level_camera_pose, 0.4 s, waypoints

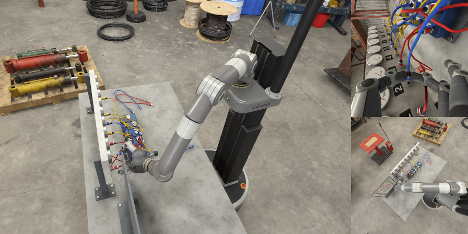R -185 984 742, -73 36 58, 12 90 -42, 7, tips 0 -18 159, 30 95 176, 0 13 161, -30 95 176. Base. Camera 1989, 5 69 72, 100 -8 0
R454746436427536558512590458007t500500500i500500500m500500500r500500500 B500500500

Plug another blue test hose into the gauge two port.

R454747436427537558512590458000t500521486m500470478
